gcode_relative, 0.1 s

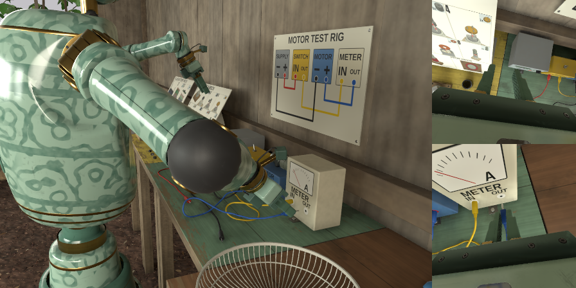R 466 -281 51, 72 0 -69, 0 -100 0, 10. L 481 353 273, 51 -1 -86, -2 -100 0, 34. Base. Camera 44 -893 406, 35 90 -26, 93 -36 0

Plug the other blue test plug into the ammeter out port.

T1 G91 G1 X0.3 Y0.7 Z-0.6 A0.0 B0.1 C-0.6 S0.0
